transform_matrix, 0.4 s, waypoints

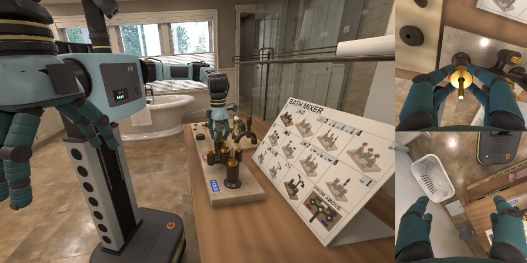R 345 -429 304, 0 0 -100, 0 100 0, 112, tips 19 -66 131, 19 66 131, -19 66 131, -19 -66 131. L 452 98 123, 0 0 -100, 61 -79 0, 19, tips 19 18 130, 19 -18 130, -19 -17 130, -19 18 131. Base. Camera 586 -578 416, -30 89 -36, 95 29 -7
right matrix: -1.000 -0.001 -0.002 0.345 -0.001 1.000 0.002 -0.429 0.002 0.002 -1.000 0.304; gripper: 0.112; thumb: 0.019 -0.066 0.131; index: 0.019 0.066 0.131; middle: -0.019 0.066 0.131; ring: -0.019 -0.066 0.131
left matrix: 0.794 0.608 -0.002 0.452 0.608 -0.794 -0.003 0.098 -0.003 0.001 -1.000 0.123; gripper: 0.019; thumb: 0.019 0.018 0.130; index: 0.019 -0.018 0.130; middle: -0.019 -0.017 0.130; ring: -0.019 0.018 0.131
base: 0.000 0.000 0.000

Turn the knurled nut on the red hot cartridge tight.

right matrix: -1.000 -0.001 -0.002 0.344 -0.001 1.000 0.001 -0.429 0.002 0.001 -1.000 0.304
left matrix: 0.792 0.610 -0.002 0.453 0.610 -0.792 -0.003 0.098 -0.003 0.002 -1.000 0.123; gripper: 0.035; thumb: 0.019 0.026 0.131; index: 0.019 -0.027 0.131; middle: -0.019 -0.027 0.131; ring: -0.019 0.027 0.130
